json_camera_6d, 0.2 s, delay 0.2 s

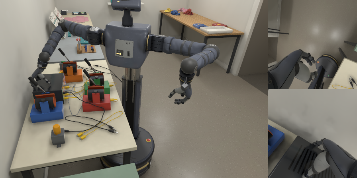R -688 -32 1495, 19 83 53, -97 24 -3, 96, tips 15 -12 123, 24 104 125, 6 105 125, -10 40 66, -21 39 59. L 208 50 1046, -57 42 71, -77 -58 -28, 28, tips 15 -25 125, 24 -68 126, 6 -68 126, -10 -40 66, -22 -39 59. Base. Camera 1711, 4 -85 -52
{"right": {"position": [-0.688, -0.032, 1.495], "rotation": [0.149, 0.509, -0.848, -0.971, 0.239, -0.028], "gripper": 0.096, "thumb": [0.015, -0.012, 0.123], "index": [0.024, 0.104, 0.125], "middle": [0.006, 0.105, 0.125], "ring": [-0.010, 0.040, 0.066], "little": [-0.021, 0.039, 0.059]}, "left": {"position": [0.208, 0.050, 1.046], "rotation": [-0.295, 0.697, -0.653, -0.765, -0.582, -0.276], "gripper": 0.028, "thumb": [0.015, -0.025, 0.125], "index": [0.024, -0.068, 0.126], "middle": [0.006, -0.068, 0.126], "ring": [-0.010, -0.040, 0.066], "little": [-0.022, -0.039, 0.059]}, "base": [0.000, 0.000, 0.000]}

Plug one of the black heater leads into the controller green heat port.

{"right": {"position": [-0.666, -0.035, 1.504], "rotation": [0.134, 0.520, -0.844, -0.970, 0.244, -0.004], "gripper": 0.090, "thumb": [0.015, -0.013, 0.123], "index": [0.021, 0.091, 0.128], "middle": [0.005, 0.090, 0.126], "ring": [-0.010, 0.040, 0.065], "little": [-0.021, 0.040, 0.058]}, "left": {"position": [0.211, 0.049, 1.048], "rotation": [-0.296, 0.695, -0.655, -0.763, -0.585, -0.276], "gripper": 0.028, "thumb": [0.015, -0.025, 0.125], "index": [0.024, -0.068, 0.126], "middle": [0.006, -0.068, 0.126], "ring": [-0.010, -0.040, 0.065], "little": [-0.021, -0.040, 0.058]}, "base": [0.000, 0.000, 0.000]}
